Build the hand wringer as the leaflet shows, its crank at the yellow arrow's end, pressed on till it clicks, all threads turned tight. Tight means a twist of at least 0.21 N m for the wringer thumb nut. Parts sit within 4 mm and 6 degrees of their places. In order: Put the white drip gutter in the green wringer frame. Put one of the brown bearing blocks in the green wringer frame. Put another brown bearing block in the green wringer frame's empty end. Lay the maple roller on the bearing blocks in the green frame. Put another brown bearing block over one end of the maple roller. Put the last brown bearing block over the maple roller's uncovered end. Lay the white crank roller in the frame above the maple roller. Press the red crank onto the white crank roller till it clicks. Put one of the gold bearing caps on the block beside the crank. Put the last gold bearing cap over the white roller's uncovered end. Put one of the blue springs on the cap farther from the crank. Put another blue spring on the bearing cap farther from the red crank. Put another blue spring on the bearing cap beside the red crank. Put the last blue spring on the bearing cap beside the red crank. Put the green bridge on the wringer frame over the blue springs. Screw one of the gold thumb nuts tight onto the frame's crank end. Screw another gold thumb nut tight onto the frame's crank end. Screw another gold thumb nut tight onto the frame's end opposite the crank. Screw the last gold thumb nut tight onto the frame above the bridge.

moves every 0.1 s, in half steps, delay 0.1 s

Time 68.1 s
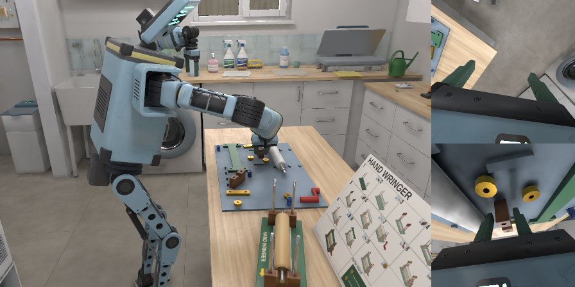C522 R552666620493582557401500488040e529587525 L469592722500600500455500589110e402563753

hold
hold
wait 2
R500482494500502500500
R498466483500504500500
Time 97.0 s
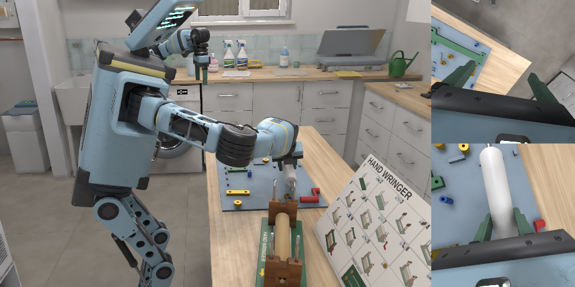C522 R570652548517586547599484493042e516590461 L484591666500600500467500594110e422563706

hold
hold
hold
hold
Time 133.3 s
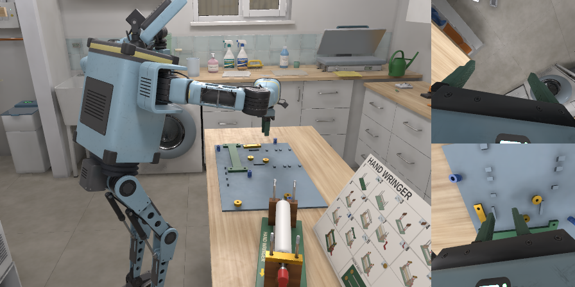C522 R557648633500600499516499401036e539586558 L427592731500600500432500573110e354563743

R478528575
R487524546
R495528519
R498520506
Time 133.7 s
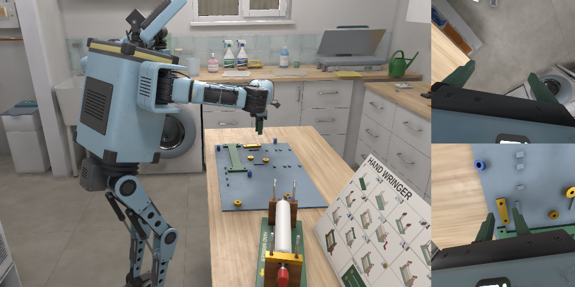C522 R553653649500600499515499401036e539589574 L427592731500600500432500573110e354563743

hold
R500500500
hold
R500502500
R500514500
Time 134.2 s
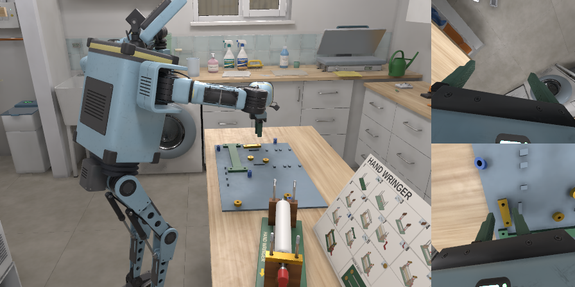C522 R552656650501600499515499401036e538591574 L427592731500600500432500573110e354563743

R500528500500502500500
R501540498
R500546500
R500544500
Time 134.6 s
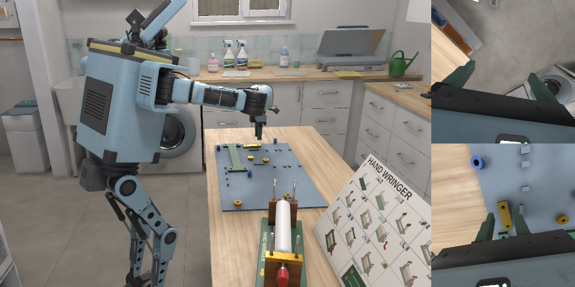C522 R552661650500600499514499401036e538593575 L427592731500600500432500573110e354563743

R500538500
R502530501
R500524500
R500514500
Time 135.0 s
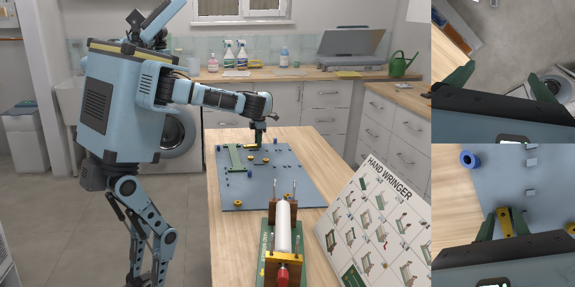C522 R552670650500600499514499401036e537597576 L427592731500600500432500573110e354563743

hold
R500500500
R500500500500500500464
hold
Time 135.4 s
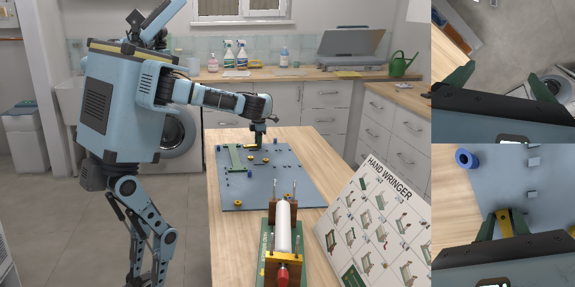C522 R552671650500600499514499401036e537598576 L427592731500600500432500573110e354563743

hold
hold
hold
hold
R500484494
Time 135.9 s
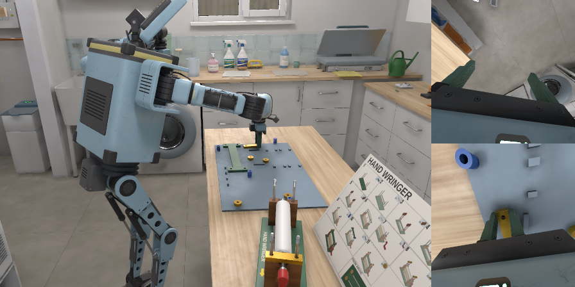C522 R552671650501600499514499401023e537597576 L427592731500600500432500573110e354563743

R501466482500502500500
R502462455
R504468426499504502500
R505472400499506502500
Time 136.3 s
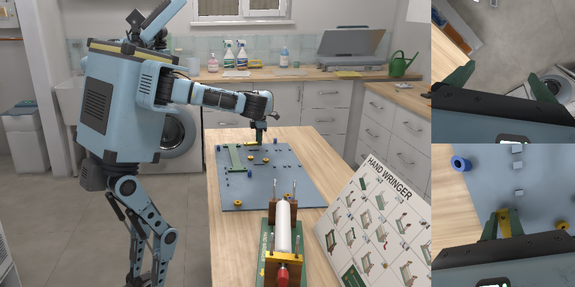C522 R553666643501600499513499401023e538595571 L427592731500600500432500573110e354563743

R506468388500506500500
R506468379500506500500
R504468379499506502500
R505468377499508502500
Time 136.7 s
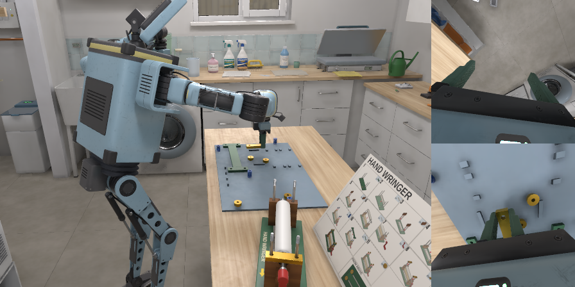C522 R554658615501600500507499400023e534588542 L427592731500600500432500573110e354563743

R507466377499508502500
R507466377499506502500
R507466377499506502500
R506468379500506500500
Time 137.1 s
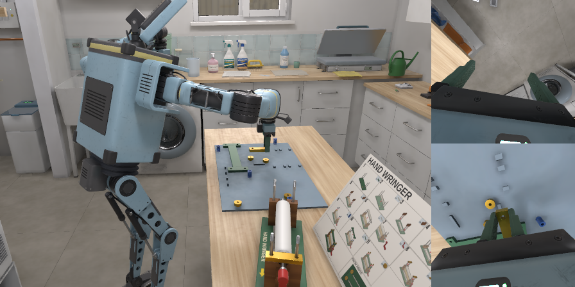C522 R556652592500600500503500400023e527582525 L427592731500600500432500573110e354563743

R507468377500506500500
R506466379499508502500
R507466377499508502500e431476440
R507466377500506500500e428480445
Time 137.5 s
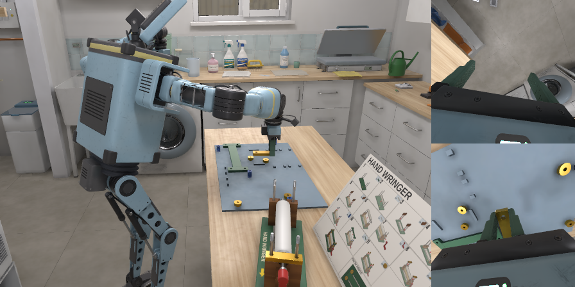C522 R557645565500600500498500400023e512574508 L427592731500600500432500573110e354563743

R507468377500506500500e430482452
R507466377498508499500e438482462
R507466377498508499500e444484470
R507468377499506502500e447488475
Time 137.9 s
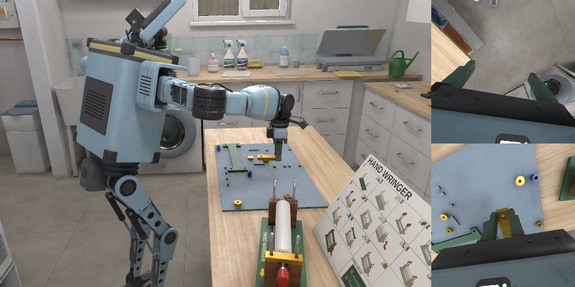C522 R559638539500600499493499400023e497570497 L427592731500600500432500573110e354563743

R507466377500506500500e454490479
R506468379500506500500e463494484
R507468377498506499500
R506468379498506499500
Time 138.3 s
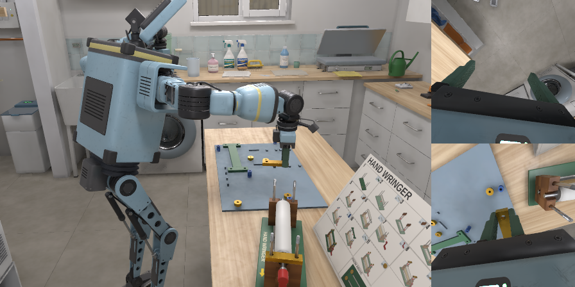C522 R560631512499600500488500401023e487568492 L427592731500600500432500573110e354563743

R507466382498508499500
R505472398500506500500
R504480418500504500500e506504502
R503494443
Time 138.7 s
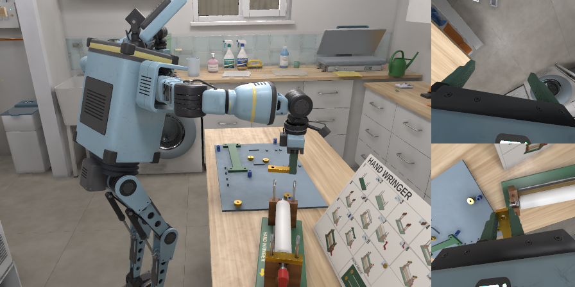C522 R562624489499600500484500401023e484566491 L427592731500600500432500573110e354563743

R503506468498502501500
R501508488
hold
hold
